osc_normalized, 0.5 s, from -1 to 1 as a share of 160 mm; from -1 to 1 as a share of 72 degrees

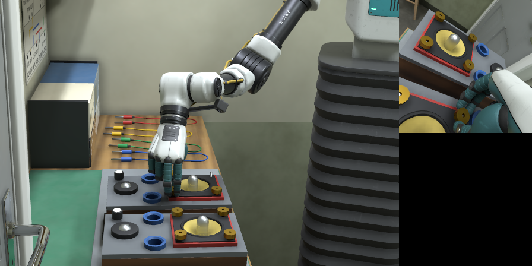R 560 -422 130, 0 0 -100, 99 12 0, 15, tips 15 32 123, 24 62 125, 6 62 124, -10 40 63, -21 40 57. Base. Camera 1743 -95 697, -92 -21 -34, -24 97 4

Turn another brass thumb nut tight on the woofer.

[-0.001, -0.002, -0.005, 0.003, 0.001, -0.725, 1.00, 0.006, 0.027, -0.006, -0.001, -0.019, -0.003, -0.002, -0.016, 0.000, 0.000, -0.001, -0.016, -0.004, 0.008, -0.023, 0.000, 0.000, 0.000]
